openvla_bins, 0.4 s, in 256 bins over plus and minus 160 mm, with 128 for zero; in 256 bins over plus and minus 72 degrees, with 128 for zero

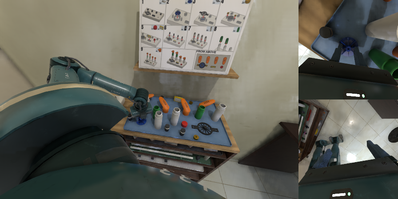R 427 336 37, 0 75 66, 65 50 -57, 110. L -50 114 635, -7 61 79, 94 -23 26, 36. Base. Head 49 41. Camera 534, 0 -75 -66

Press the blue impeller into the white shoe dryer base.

128 128 128 128 128 128 255 128 128 128 128 128 128 21 128 128 128 128 128
